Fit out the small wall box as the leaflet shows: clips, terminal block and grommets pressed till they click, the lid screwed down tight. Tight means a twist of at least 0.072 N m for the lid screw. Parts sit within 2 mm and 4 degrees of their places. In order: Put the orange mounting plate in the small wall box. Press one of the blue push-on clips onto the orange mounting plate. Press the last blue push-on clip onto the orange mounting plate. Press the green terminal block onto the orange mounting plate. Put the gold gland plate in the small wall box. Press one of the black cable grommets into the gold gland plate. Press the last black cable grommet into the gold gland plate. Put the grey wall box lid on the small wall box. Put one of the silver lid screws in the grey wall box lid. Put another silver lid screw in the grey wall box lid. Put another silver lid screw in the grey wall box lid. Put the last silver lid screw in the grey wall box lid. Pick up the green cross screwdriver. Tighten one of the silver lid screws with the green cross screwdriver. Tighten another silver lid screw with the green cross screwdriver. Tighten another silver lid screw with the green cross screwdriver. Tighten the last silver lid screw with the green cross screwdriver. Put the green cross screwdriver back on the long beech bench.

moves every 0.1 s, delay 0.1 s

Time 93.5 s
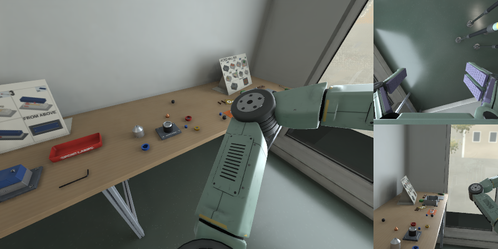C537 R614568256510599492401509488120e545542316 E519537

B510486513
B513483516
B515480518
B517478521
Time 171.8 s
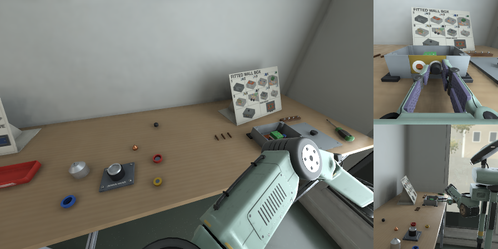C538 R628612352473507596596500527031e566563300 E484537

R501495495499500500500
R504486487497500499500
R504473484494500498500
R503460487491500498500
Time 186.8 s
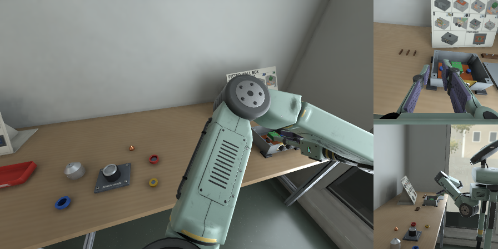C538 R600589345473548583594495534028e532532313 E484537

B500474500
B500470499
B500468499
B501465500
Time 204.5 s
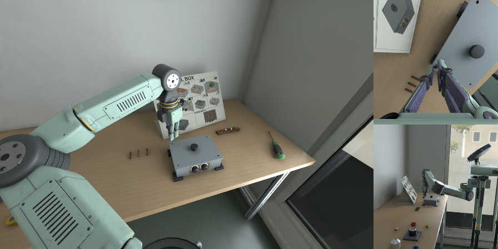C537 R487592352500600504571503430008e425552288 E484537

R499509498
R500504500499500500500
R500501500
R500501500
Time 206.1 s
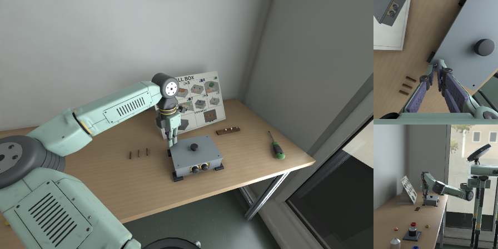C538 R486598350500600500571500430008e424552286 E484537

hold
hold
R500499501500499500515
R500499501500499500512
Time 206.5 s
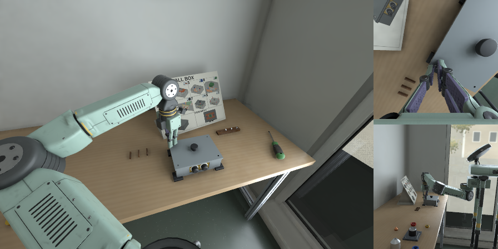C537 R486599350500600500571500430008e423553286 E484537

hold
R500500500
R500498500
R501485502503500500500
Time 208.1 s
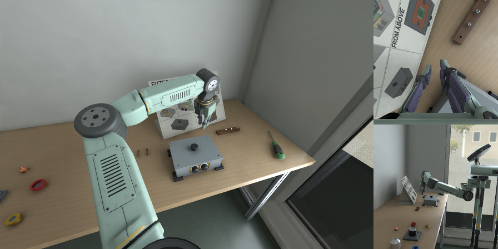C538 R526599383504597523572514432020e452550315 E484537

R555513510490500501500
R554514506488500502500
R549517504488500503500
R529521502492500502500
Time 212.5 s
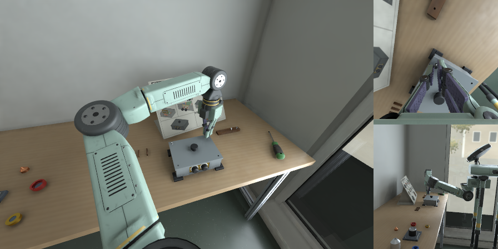C538 R526596362500600500572500430008e451548313 E484537

R500507501
R500506500
hold
hold
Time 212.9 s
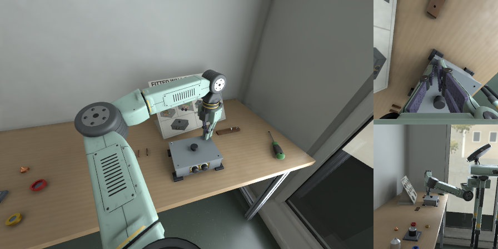C538 R526599362500600500572500430008e450549313 E484537

hold
R500500500500500500515
R500500500500500500512
hold
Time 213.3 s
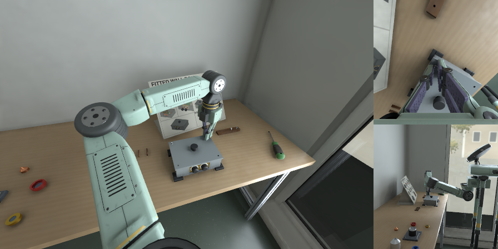C538 R526599362500600500572500430010e450549313 E484537

hold
hold
hold
R501496502502500499500
R504487504506500498500
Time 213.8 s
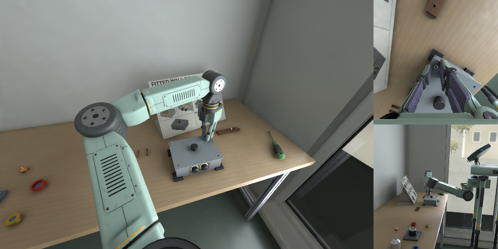C538 R526599362500600501572500430020e450549313 E484537

R513487510510500497500
R524497519513500496500
R534506526514500495500
R538510529511500496500
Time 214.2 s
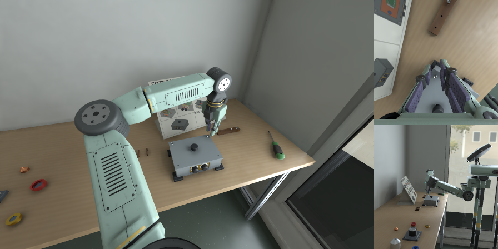C537 R534596368505599516572508431020e452547313 E484537

R539511530506500497500
R541512531
R541512530497500500500
R538512528492500503500
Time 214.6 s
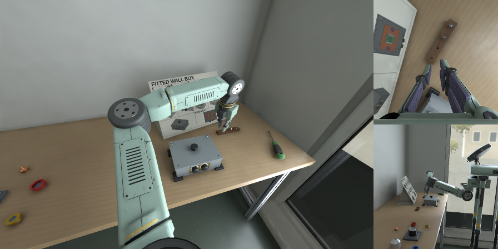C538 R551601381508597523572510432020e465550321 E484537

R535514525488500504500
R528516520486500505500
R518518512489500505500
R508520505494500503500
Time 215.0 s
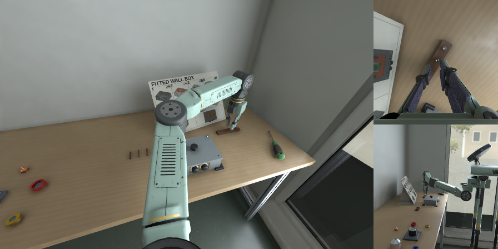C538 R564607391502600504572501431020e491555329 E484537

R501516501498500501500
R499508500
R500502500
hold
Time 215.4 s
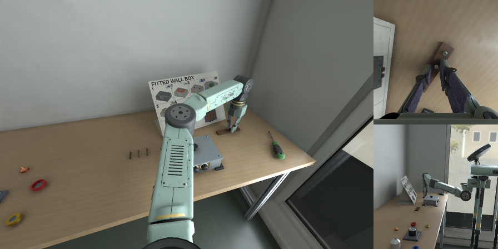C538 R565612391500600500572500430020e498559331 E484537

hold
hold
R500500500500500500480
hold
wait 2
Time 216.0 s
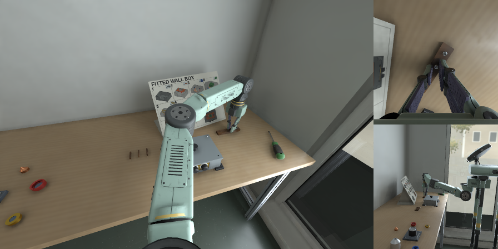C538 R565612391500600501572500430011e498559331 E484537

hold
hold
hold
hold
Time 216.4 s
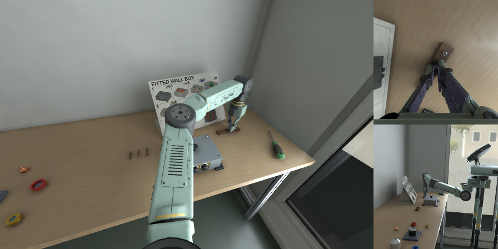C538 R565612391500600501572500430008e498559331 E484537

R499493498501500499500
R498481496504500498500
R493475488507500497500
R486478474510500495500e448486490
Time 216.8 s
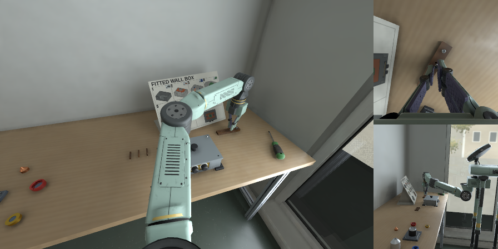C538 R564607390502600505572502430008e495557330 E484537

R480485464512500495500
R477487458510500495500
R477488456506500497500
R477489457503500498500
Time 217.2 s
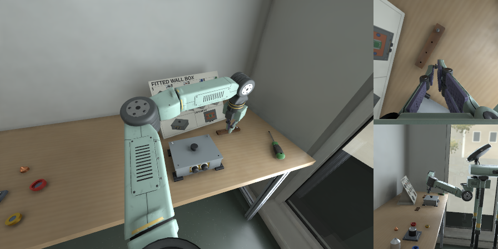C537 R556600374509597521572509431008e471550324 E484537

R476489457
R476488457497500501500e473498485
R476488456495500503500e478509491
R476489455492500504500e481507491
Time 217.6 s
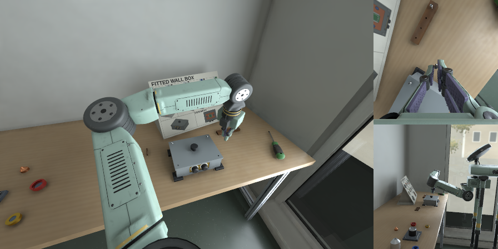C537 R546595355510597522572509431008e455547315 E484537

R476490456489500505500
R477491458486500506500
R481497465487500505500
R489507480490500504500
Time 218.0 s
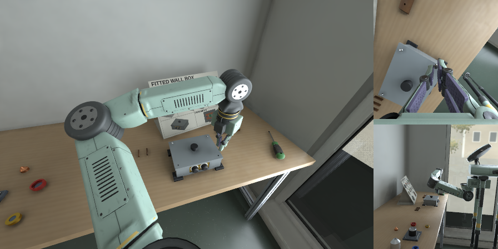C537 R536591337503600508572503430008e448547311 E484537

R496513492493500503500
R500510498
R500505500
hold
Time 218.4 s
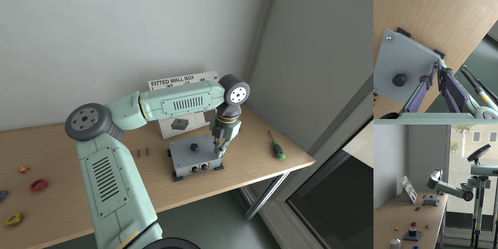C538 R534595333500600500572500430008e448548311 E484537

R500501500
hold
hold
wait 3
R501502500505500498500
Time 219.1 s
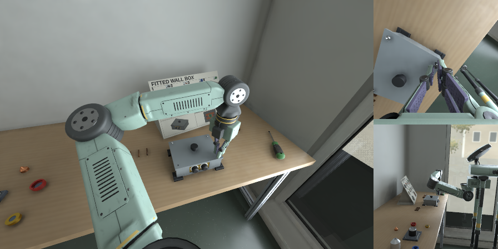C538 R534595333500600500572500430008e448549311 E484537

R501504500510500496500
R500506500508500497500
R500507500
R500508501
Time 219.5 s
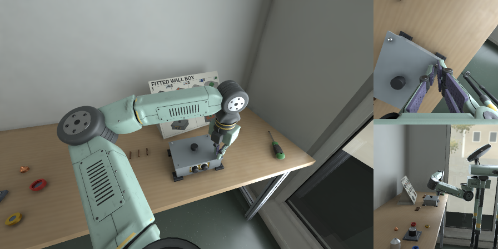C537 R534597333504599510572504430008e445549309 E484537

R500507501
R500508501
hold
hold
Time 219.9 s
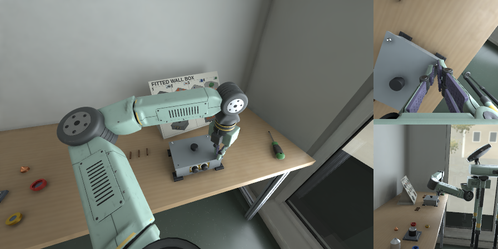C537 R534598333504599510572504430008e444550309 E484537

hold
R499499501
R499493500
R500492500
hold
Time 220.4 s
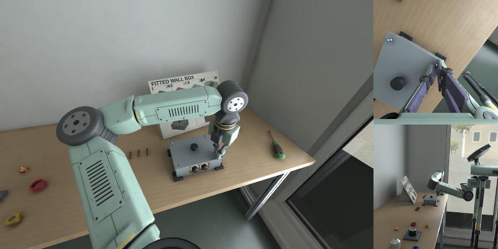C538 R534596333504599509572504430008e444549308 E484537

hold
hold
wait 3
R500502500
R500504500500499500500
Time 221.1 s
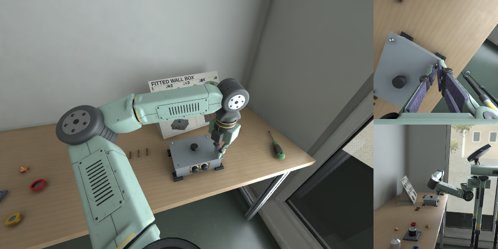C538 R534595333504599509572504430008e445548309 E484537

R500506500
R500506500
R500505500
hold
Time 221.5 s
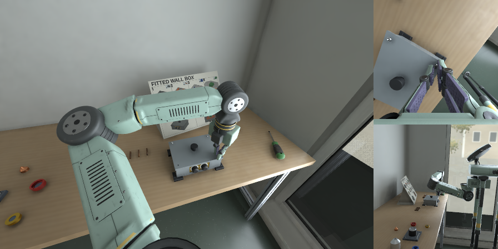C538 R534597333504600509572504431008e444549309 E484537

hold
R499502501
R499502500
hold
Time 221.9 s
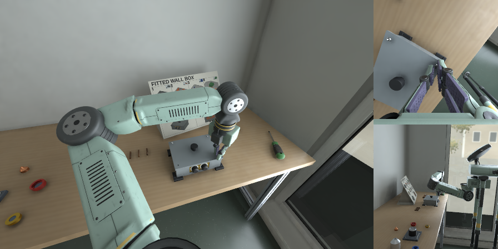C537 R534597333504599510572504431008e444549309 E484537

hold
R500502499
hold
R501502500
hold
R500503501
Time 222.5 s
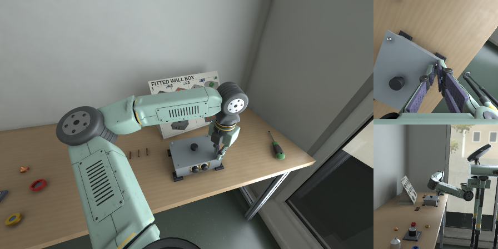C537 R534597333504599510572504431008e444549309 E484537

R500505501
R499507500
hold
R500507500499500500500
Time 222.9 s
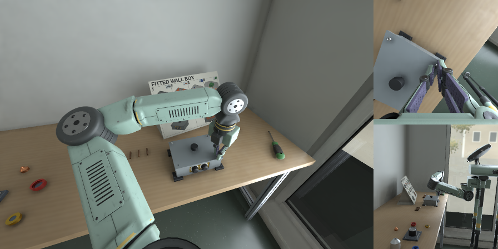C537 R534598333504599510572504431008e444549309 E484537

hold
hold
R500499501
R500493501
R500492500
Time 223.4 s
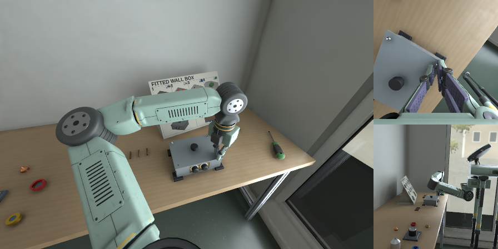C537 R534597333504599509572504431008e444549309 E484537

R500495499
R500499500
hold
hold
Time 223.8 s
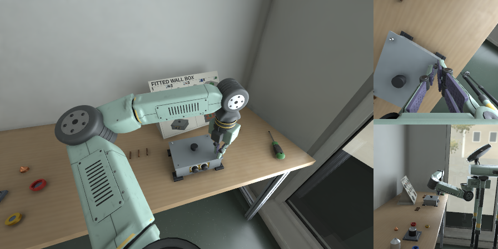C538 R534595333504599509572504431008e444548308 E484537

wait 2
R500502500
R500504500
R500506500500501500500
R500507501
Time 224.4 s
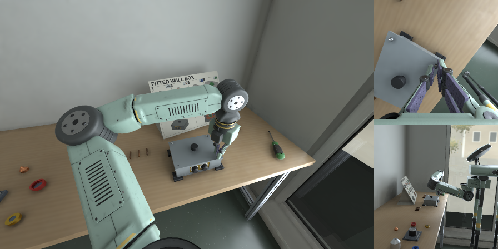C538 R534596333504600509572503431008e444549308 E484537

R501505501
R501502501
R500502501
hold
hold
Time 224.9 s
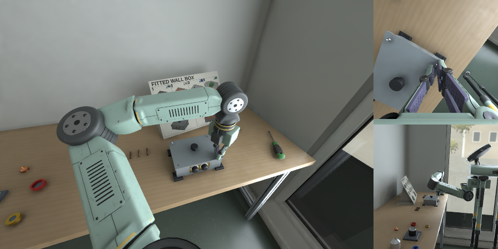C537 R534597333504600509572503430008e444549309 E484537

R499502500
R500502499
hold
R501502500500500501500
hold
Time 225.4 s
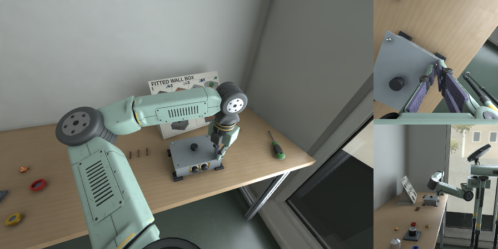C537 R534597333504599510572504430008e444549309 E484537

R501502501
hold
R500505501
R500506500e499508503
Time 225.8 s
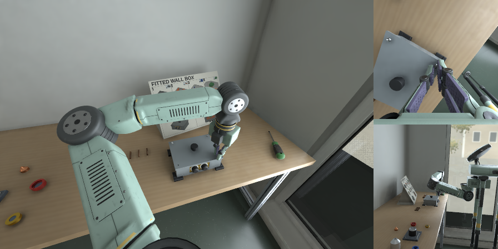C537 R534597333503599510572504430008e445549309 E484537

R500507500e499506502
hold
hold
R500502500
R500499500
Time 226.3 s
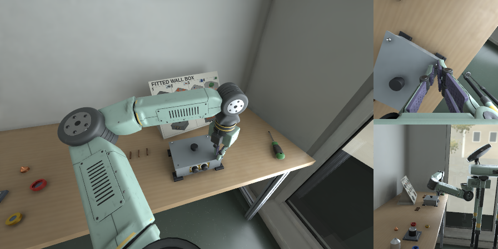C537 R534598333504599510572504430008e444550309 E484537

R499496501495500502500
R499494501491500503500
R500496501492500503500
hold
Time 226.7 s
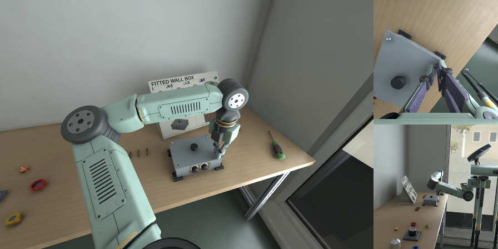C537 R534596333501600503572501430008e446549310 E484537

hold
hold
hold
hold
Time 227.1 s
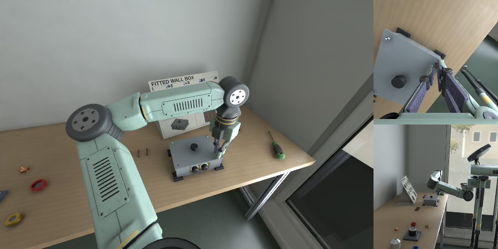C538 R534596333500600500572500430008e448549311 E484537

hold
R500502500
R499505500
R499506500
R500506500
R500506500
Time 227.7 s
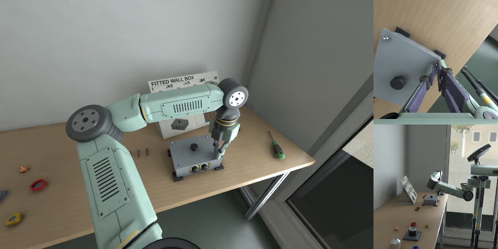C538 R534597333500600500572500430008e447550311 E484537

R500506500
R500504500
hold
hold
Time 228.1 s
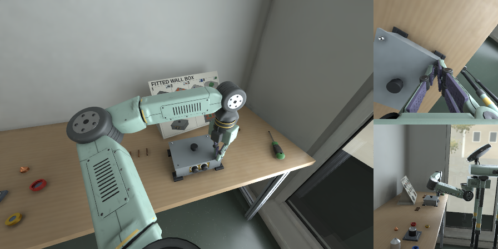C537 R534599333501600500572499430008e447551311 E484537

hold
hold
R499501500500500500514
R499501500500500500512
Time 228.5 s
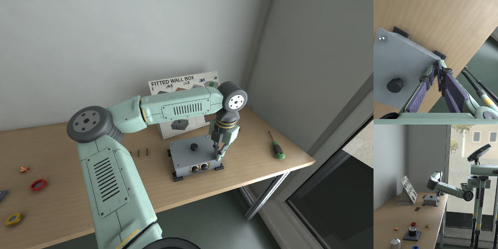C537 R534599333500600500572500430008e447551312 E484537

hold
R500502501
hold
hold
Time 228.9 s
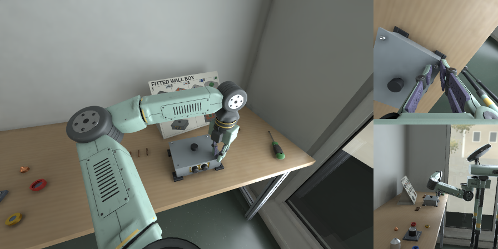C537 R534599333500600500572500430019e447551311 E484537

R504497503502500499500
R512489508505500497500
R524488515509500496500
R537495524511500494500
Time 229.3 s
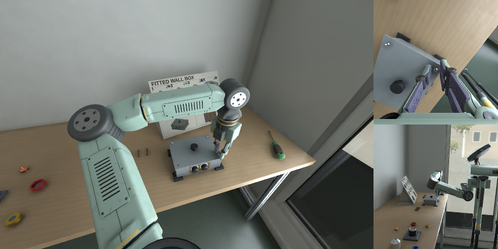C538 R537596336503600505572501430020e448550312 E484537

R543504531511500494500
R543508537510500494500
R539508539507499496500
R536508542504500497500
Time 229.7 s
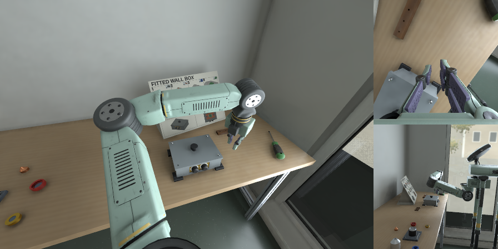C538 R555598350510598519572506431020e459548318 E484537

R532508546e535512518
R527509548500500500500
R522509550497499502500
R518509553493500504500
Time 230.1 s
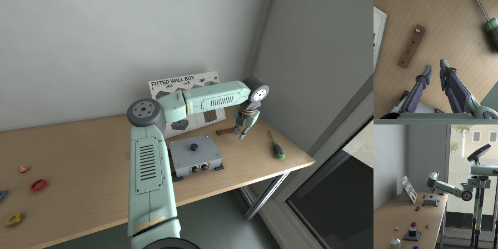C538 R568601369511598519572506431020e475552326 E484537

R513509549491500504500
R508510541491500505500
R505510535492500505500
R503513524494500504500
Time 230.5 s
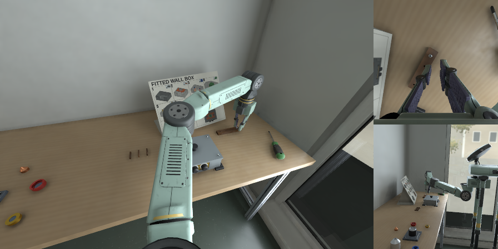C538 R573605389504600505572501431020e497557330 E484537

R501520510497500503500
R499517503499500502500
R499508501
hold
